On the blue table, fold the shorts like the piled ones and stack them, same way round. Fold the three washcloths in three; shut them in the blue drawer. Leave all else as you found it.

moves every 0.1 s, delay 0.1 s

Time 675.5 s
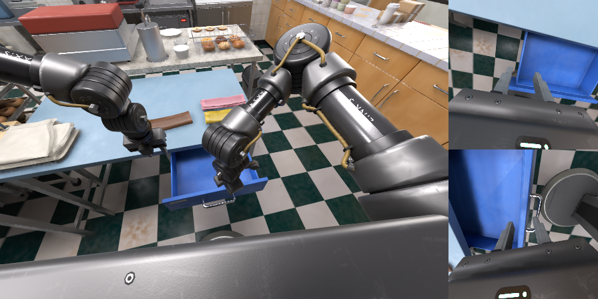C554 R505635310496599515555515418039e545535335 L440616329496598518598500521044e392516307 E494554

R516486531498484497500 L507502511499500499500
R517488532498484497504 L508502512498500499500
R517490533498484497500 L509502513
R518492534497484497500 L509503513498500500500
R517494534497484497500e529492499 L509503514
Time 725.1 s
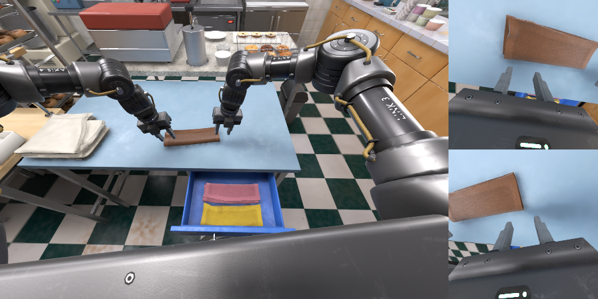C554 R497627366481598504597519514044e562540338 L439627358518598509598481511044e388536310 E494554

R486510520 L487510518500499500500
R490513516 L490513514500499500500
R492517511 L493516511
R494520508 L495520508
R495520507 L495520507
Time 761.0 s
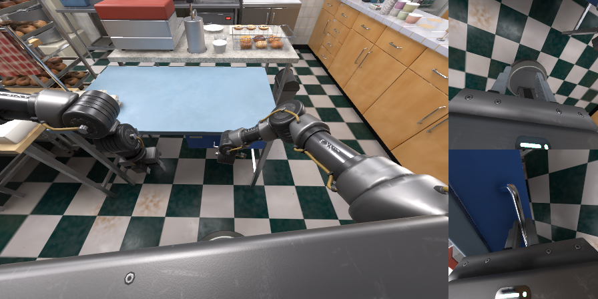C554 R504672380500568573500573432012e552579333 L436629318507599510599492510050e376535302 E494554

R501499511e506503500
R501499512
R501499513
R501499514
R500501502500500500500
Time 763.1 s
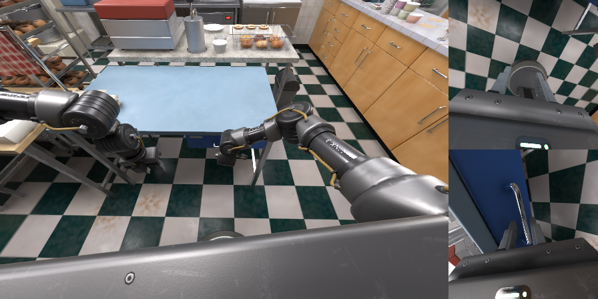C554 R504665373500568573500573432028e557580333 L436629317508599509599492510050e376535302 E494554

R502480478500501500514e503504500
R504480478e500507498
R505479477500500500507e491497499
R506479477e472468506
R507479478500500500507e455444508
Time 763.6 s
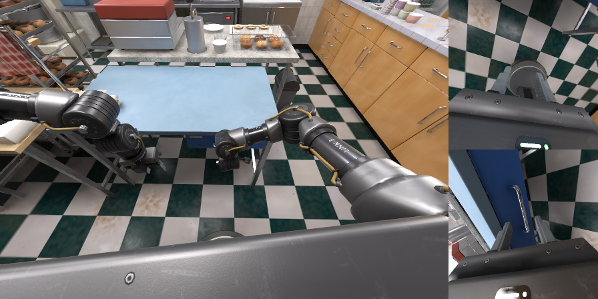C554 R506654360499568573499573432055e554577333 L436629317507599509599492510050e376535302 E494554

R510478479e447436503
R512479479500501499507e451445496
R514479477e454453491
R514478477500501499507e454458488
R513478477e456463483
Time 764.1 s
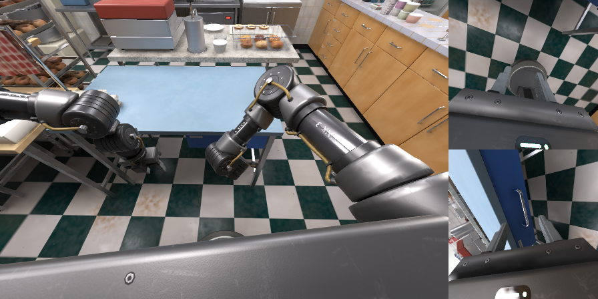C554 R511645350499568573499573432070e532551332 L436629317507599509599492510050e376535302 E494554

R511479479e461469482
R508486485e473479486
Re489490494
hold
R501500501
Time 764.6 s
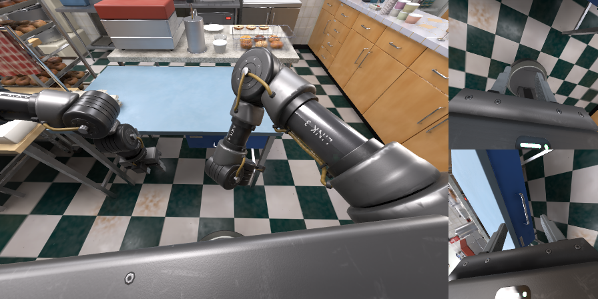C554 R514639345499568573499573432070e522543327 L436629317508599509599491510050e377536302 E494554

hold
hold
hold
hold
hold
hold
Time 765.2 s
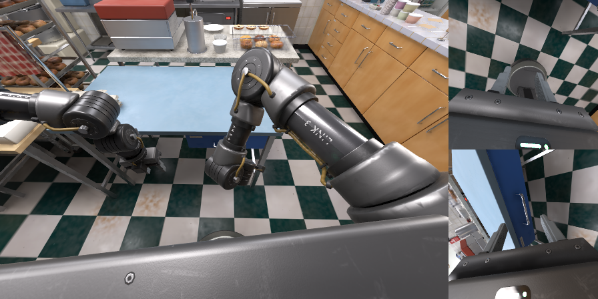C554 R514640345500568573499573432070e521543327 L436629317508599509599492510050e376536302 E494554

hold
hold
hold
hold
hold
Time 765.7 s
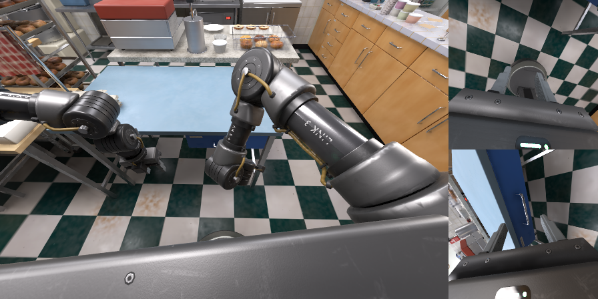C554 R514640345500568573499573432070e522543327 L436629317508599509599492510050e376536302 E494554

hold
hold
hold
hold
hold
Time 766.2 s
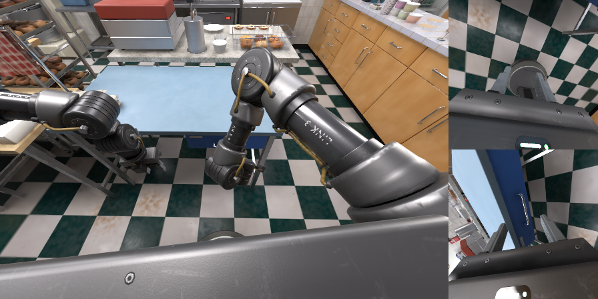C554 R514640345500568573499573432070e522543327 L436629317508599509599492510050e376536302 E494554

done
